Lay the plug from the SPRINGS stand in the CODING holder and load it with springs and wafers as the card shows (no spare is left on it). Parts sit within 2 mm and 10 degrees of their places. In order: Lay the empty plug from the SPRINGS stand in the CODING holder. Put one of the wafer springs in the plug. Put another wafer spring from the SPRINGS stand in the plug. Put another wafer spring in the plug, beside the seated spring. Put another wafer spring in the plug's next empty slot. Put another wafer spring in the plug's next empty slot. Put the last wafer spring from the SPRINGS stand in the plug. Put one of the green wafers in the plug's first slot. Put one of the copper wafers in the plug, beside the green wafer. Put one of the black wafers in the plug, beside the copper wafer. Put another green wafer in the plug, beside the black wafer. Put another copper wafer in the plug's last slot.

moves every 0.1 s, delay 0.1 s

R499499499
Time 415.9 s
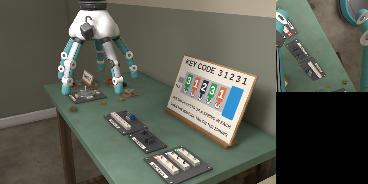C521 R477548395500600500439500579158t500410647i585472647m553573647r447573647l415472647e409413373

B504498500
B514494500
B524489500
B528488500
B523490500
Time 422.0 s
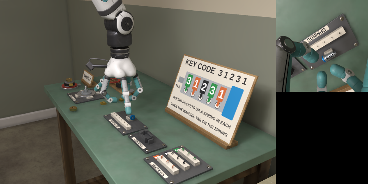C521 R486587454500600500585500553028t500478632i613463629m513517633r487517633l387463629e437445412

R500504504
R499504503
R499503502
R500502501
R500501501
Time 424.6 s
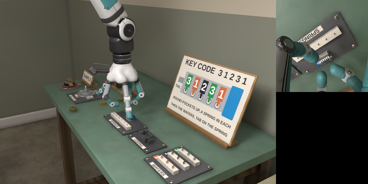C521 R488593457500600499586500550028t500478632i613463629m513517633r487517633l387463629e439451415

R514518500497501499500
R508516499
R503512499499500499500
R501508498
R499504499
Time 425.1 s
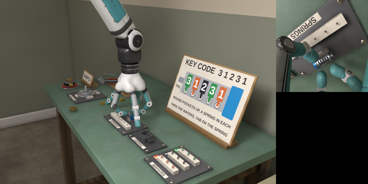C521 R494601457501600494587502550028t500478632i613463629m513517633r487517633l387463629e442461417

R499502499500500500500
hold
R500500499
hold
hold
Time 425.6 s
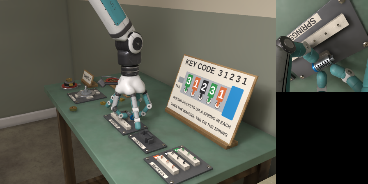C521 R494603457502600494587502550028t500478632i613463629m513517633r487517633l387463629e443463418

Rt500501500m499499500r501499500
Rt500505500m497496500r503496500
hold
Rt500505500m497496500r503496500
Rt500505500m497496500
Rt500505500m497496500r500500499
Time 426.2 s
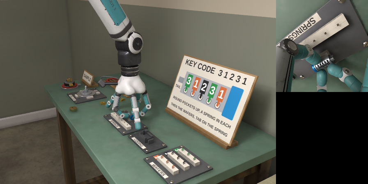C521 R494603457502600494587502550018t500484632i613463629m510513633r490514633l387463629e443463418

Rt500502500m497496500
Rt500501499m499499498r501498498
Rt500502498i498501502m498497497r503495498l502501502
Rt500503497i494502505m498497496r503495498l506502505
Ri493502506l507502506
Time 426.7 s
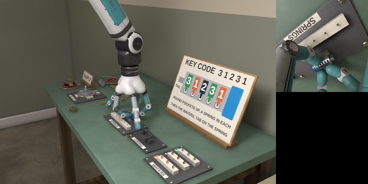C521 R494603457502600494587502550015t500486633i612463630m508512633r490514633l388463630e443463418

Ri494502505m499497497l506502505
Ri494502505l506502505
Ri494502505l506502505
Ri494502504r501495497l506502504
Ri501500499l499500499
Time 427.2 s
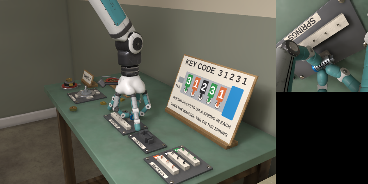C521 R494603457502600494587502550014t500485632i603466638m508512632r491514633l397466638e443463418

Ri501500499r501497498l499500499
Ri501500499l499500499
Ri501500499l499500499
hold
hold
Ri501499499l499499499
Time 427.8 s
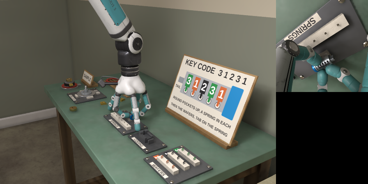C521 R494603457502600494587502550015t500486632i604466637m508512632r491514633l396466637e443463418

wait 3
R500496499
R500492499
R500487498
R501483494
R507482480
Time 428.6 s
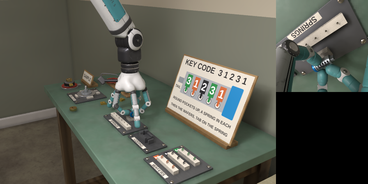C521 R494599457502600494587502550015t500486632i604466636m508512632r491514633l396466636e442461417

R513485465500500499500
R517491455
R518495451500500499500
R518499451500500499500
R517500454500500499500
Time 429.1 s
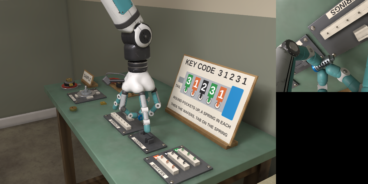C521 R502594437503600494587500550015t500486632i604466636m508512632r491514633l396466636e446453407

R513503463500500499500
R509504475500500499500
R504506487500500499500
R501506495
R499504499
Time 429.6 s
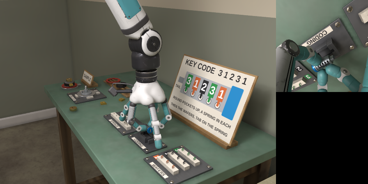C521 R508597423505600495587499550015t500486632i604466636m508512632r491514633l396466636e450452399

hold
hold
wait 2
R500501500
R500503500
R499504499
